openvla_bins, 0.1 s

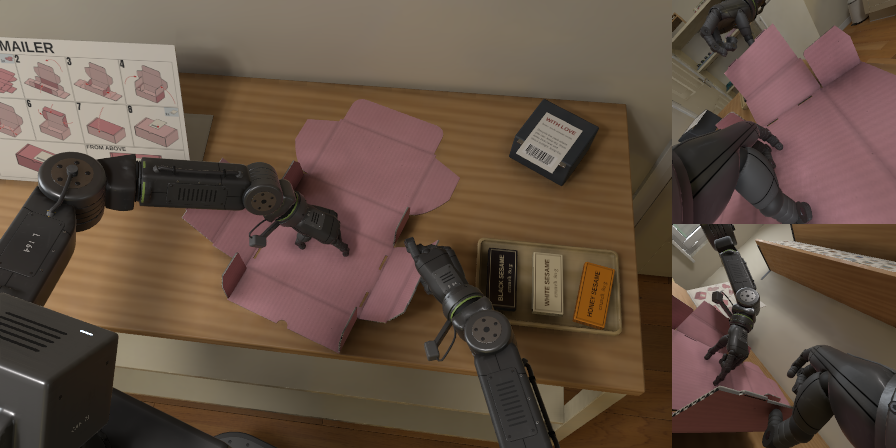R 131 66 1102, -23 -11 97, -41 -89 -20, 28, tips 13 11 91, 13 68 91, 5 37 63, -8 33 55, -18 32 50. L -23 47 1246, 7 46 89, -98 -16 15, 48, tips 12 2 103, 13 -81 104, 5 -36 62, -8 -33 56, -17 -33 50. Base. Camera 1140, -6 -45 -89

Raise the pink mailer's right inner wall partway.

118 122 129 125 129 128 88 128 128 128 128 128 128 128 128 128 128 128 128 128 128 128 128 128 128 128 128 128 151 128 128 128 127 127 128 128 128 128 128 128 128 128 128 128 128 128 128
